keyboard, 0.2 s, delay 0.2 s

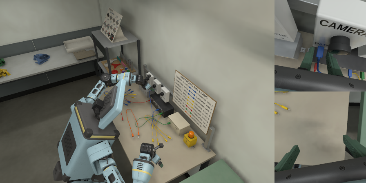R 72 1162 695, 26 94 23, 66 0 -75, 110. L 98 1141 1449, 58 77 28, 44 -1 -90, 31. Base. Camera 1310, -3 63 78, 100 4 0

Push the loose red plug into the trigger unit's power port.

L> a13 r13 s6
